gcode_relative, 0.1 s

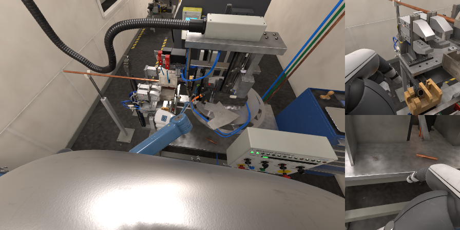R 376 -45 725, 15 40 -91, 86 -51 -8, 136, tips 86 -28 159, 33 175 164, 6 212 151, -14 54 83, -30 53 77. L 639 128 1018, 51 -3 -86, -13 -99 -4, 75, tips 22 -2 177, 22 -135 178, 9 -62 105, -14 -57 94, -31 -55 85. Camera 126 10 1802, 56 9 -82, 15 -99 0

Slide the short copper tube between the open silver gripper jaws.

T2 G91 G1 X-2.8 Y-5.8 Z-1.3 A0.0 B0.2 C-3.8 S61.0
T2 M100 (thumb) 0.3 -3.7 0.0
T2 M100 (index) 0.4 3.2 0.2
